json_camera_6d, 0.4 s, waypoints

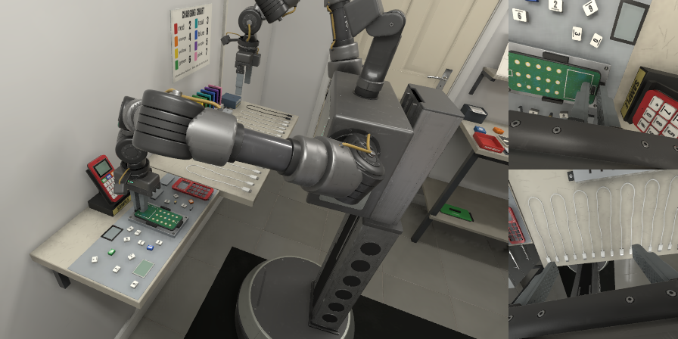R -38 -296 1015, -14 80 59, 23 -55 80, 110. L -324 104 824, -14 80 59, -94 -30 19, 13. Base. Camera 645, 14 -80 -59
{"right": {"position": [-0.038, -0.296, 1.015], "rotation": [-0.965, -0.241, 0.104, 0.225, -0.555, 0.801], "gripper": 0.110}, "left": {"position": [-0.324, 0.104, 0.824], "rotation": [-0.325, 0.525, -0.787, -0.936, -0.298, 0.189], "gripper": 0.013}, "base": [0.000, 0.000, 0.000]}

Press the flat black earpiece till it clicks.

{"right": {"position": [-0.038, -0.296, 1.015], "rotation": [-0.965, -0.242, 0.104, 0.225, -0.555, 0.801], "gripper": 0.110}, "left": {"position": [-0.317, 0.101, 0.821], "rotation": [-0.313, 0.529, -0.789, -0.940, -0.291, 0.178], "gripper": 0.013}, "base": [0.000, 0.000, 0.000]}
